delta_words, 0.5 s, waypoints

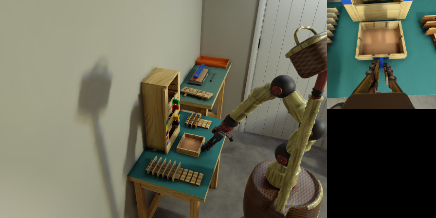R 253 1231 1355, -46 87 18, 37 1 93, 13. Base. Camera 1268, -2 56 82, 100 3 0

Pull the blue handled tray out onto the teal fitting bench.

R down 2 near 1 tipaway 0 close 13 B500500500
